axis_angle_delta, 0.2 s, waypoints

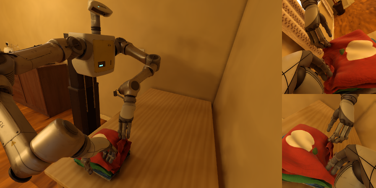R 514 -514 876, 1 2 -100, 20 98 2, 53, tips 13 16 134, 25 85 135, 6 86 135, -12 86 131. L 497 -315 875, 1 -1 -100, -38 92 -2, 53, tips 13 -16 134, 25 -86 136, 7 -86 136, -11 -86 131. Base. Camera 777 -768 1313, -37 84 -39, 90 43 8

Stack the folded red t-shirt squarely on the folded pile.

right position: 0.0 -0.4 1.7; rotation: -0.88 0.47 0.00 0.9; gripper: 5.5; thumb: 0.0 -0.1 0.0; index: 0.0 0.1 0.0; middle: 0.0 0.1 0.0; ring: 0.0 0.2 0.0
left position: -0.1 0.4 1.8; rotation: 0.97 0.25 -0.02 0.8; gripper: 5.5; thumb: 0.0 0.1 0.0; index: 0.0 0.0 0.0; middle: 0.0 -0.1 0.0; ring: 0.0 -0.2 0.0
base: 0.0 0.0 0.0
